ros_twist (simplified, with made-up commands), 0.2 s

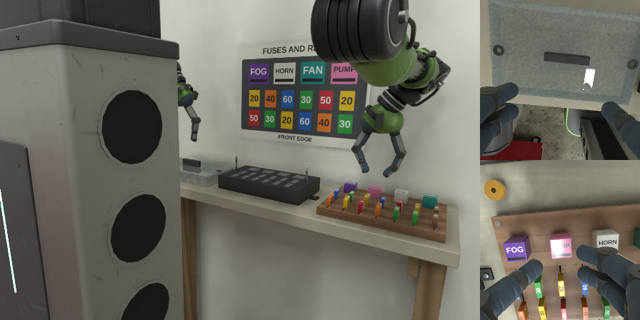R 502 -230 940, 0 0 -100, -1 -100 0, 32, tips 0 -25 146, 12 24 147, -12 24 147. L 406 311 986, 4 1 -100, -1 -100 -1, 80, tips 0 50 145, 12 -48 147, -12 -48 147. Base. Camera -296 -344 1118, 83 52 -22, 54 -84 1

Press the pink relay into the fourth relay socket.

right_twist: {linear: {x: 0.000, y: -0.001, z: -0.040}, angular: {x: 0.00, y: 0.00, z: 0.00}}
right_gripper: {position: 0.032}
right_thumb: {thumb_x: 0.000, thumb_y: 0.000, thumb_z: 0.000}
right_index: {index_x: 0.000, index_y: 0.000, index_z: 0.000}
right_middle: {middle_x: 0.000, middle_y: 0.000, middle_z: 0.000}
left_twist: {linear: {x: 0.000, y: 0.000, z: 0.000}, angular: {x: 0.00, y: 0.00, z: 0.00}}
left_gripper: {position: 0.081}
left_thumb: {thumb_x: 0.000, thumb_y: 0.000, thumb_z: 0.000}
left_index: {index_x: 0.000, index_y: 0.000, index_z: 0.000}
left_middle: {middle_x: 0.000, middle_y: 0.000, middle_z: 0.000}
cmd_vel: {linear: {x: 0.000, y: 0.000}, angular: {z: 0.00}}
